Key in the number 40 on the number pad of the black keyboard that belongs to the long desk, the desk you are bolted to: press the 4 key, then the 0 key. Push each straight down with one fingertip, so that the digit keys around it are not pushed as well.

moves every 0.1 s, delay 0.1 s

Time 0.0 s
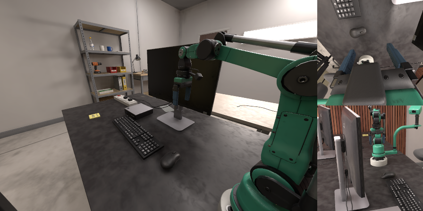C523 R522537353500600500571500570076

hold
R496504502501500500500
R489510504503499501500
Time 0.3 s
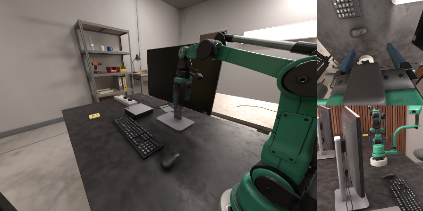C523 R521537353500600501571499570076

R482517507506498501500
R476524510508498501500
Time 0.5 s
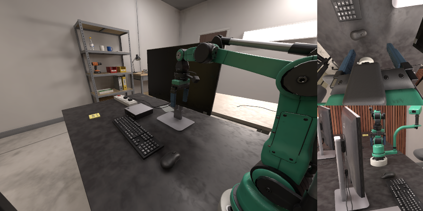C523 R517541355499600505570497571076

R472529512509498501500
R469533513510497501500
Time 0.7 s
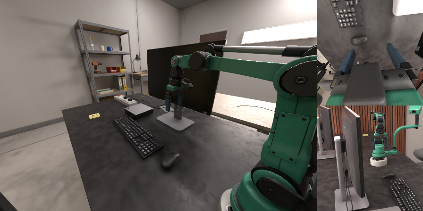C523 R511547357498599512569493572076

R469535513511497502500
R469537513511497502500
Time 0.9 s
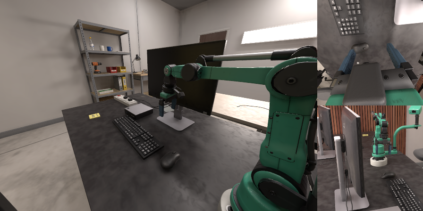C523 R504555360497598520568487572076

R471537512511497502500
R471538511511497502500
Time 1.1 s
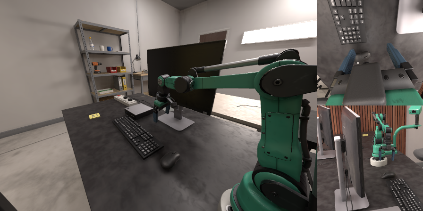C523 R499561362496597526567484573076

R473540511511497501500
R476541510511497501500
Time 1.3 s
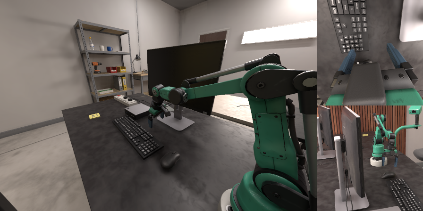C523 R493570365494594534565478573076

R481539508508497501500
R487533505
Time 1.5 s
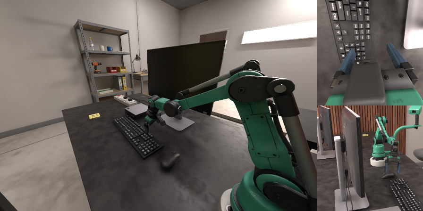C523 R488579367492591541564473572076

R491525503
R495517502
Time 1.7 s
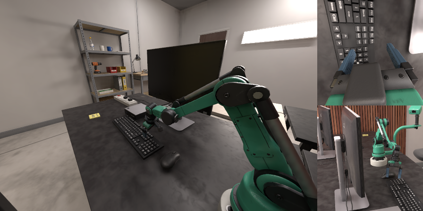C523 R485587368492590542563472572076

R498509501
hold
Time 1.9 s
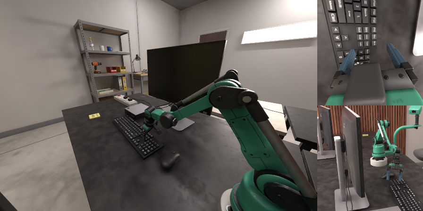C523 R485589368492590542563472572076

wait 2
R500500500
hold
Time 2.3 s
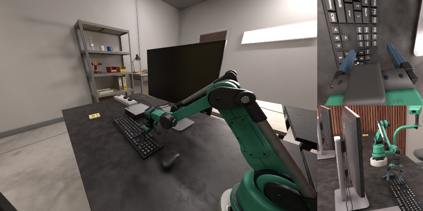C523 R485589368492590542563472572076

hold
R500509499
R500516499
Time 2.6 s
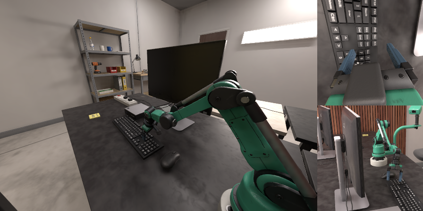C523 R485591368492590542563472572076

R500512499
R500503500
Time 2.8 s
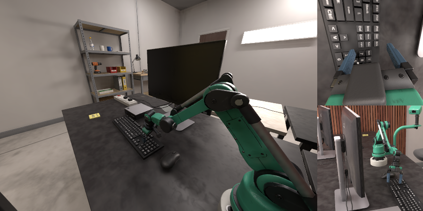C523 R485594368492590542563472572076

R500492500
R498485498
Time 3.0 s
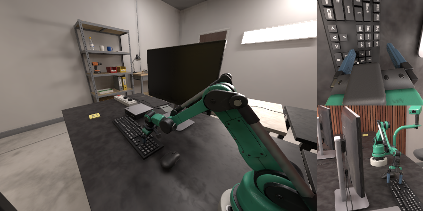C523 R485592368492590542563472572076

R491486488
R485492479
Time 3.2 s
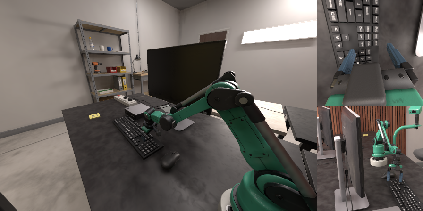C523 R483589366492591542563472572076

R487499482
R491504489
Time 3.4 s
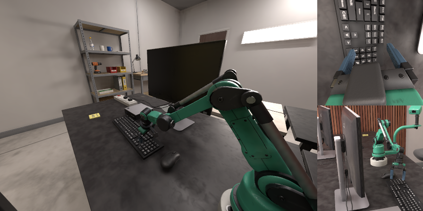C523 R480589361492590542563472572076

R496511495
R499516498
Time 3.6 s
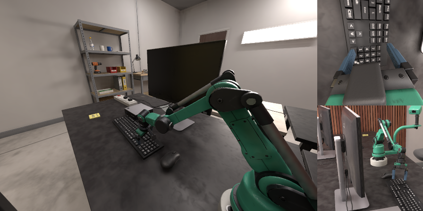C523 R479590360492590542563472572076

R500512499
R500503500
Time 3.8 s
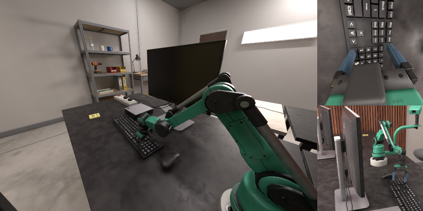C523 R479593360492590542563472572076

R500489500
R500480500
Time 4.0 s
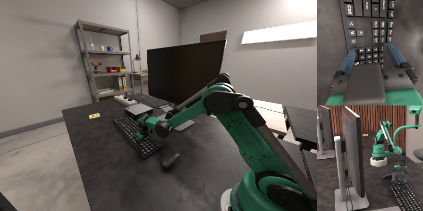C523 R479592360492590542563472572076

R500485500
hold
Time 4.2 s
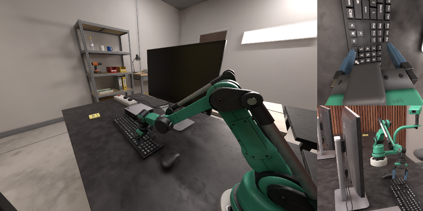C523 R479588360492591542563472572076

hold
hold
R502485498
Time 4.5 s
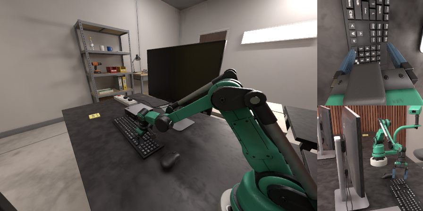C523 R479588360492590542563472572076

R505470495
R511462490
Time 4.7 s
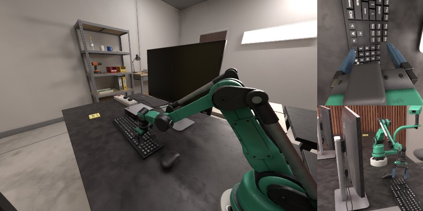C523 R479583359492590542563472572076

R516460485
R517465483
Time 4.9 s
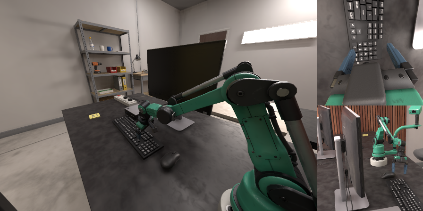C523 R481577358492591542563472572076

R517473484
R514481487
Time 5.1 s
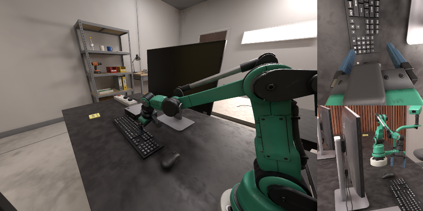C523 R486567353492590542563472572076

R509489492
R505495496
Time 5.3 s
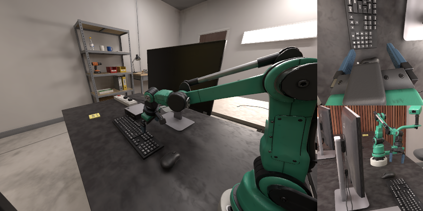C523 R489564350492590542563472572076

hold
hold
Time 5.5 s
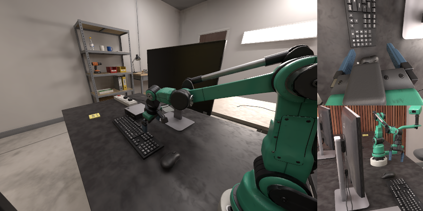C523 R490563350492590542563472572076

R500500500
hold
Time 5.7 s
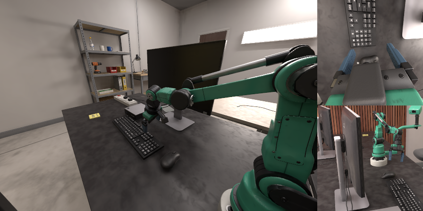C523 R490563350492590542563472572076

hold
hold
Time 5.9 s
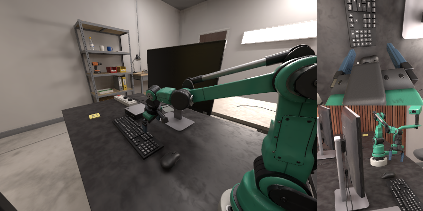C523 R490563350492590542563472572076

hold
hold
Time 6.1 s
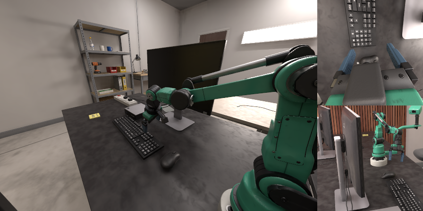C523 R490563350492590542563472572076

hold
hold
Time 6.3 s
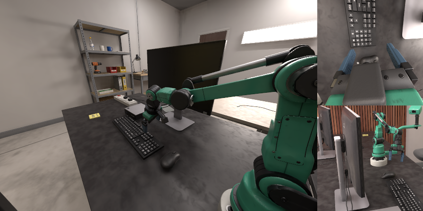C523 R490563350492590542563472572076

done
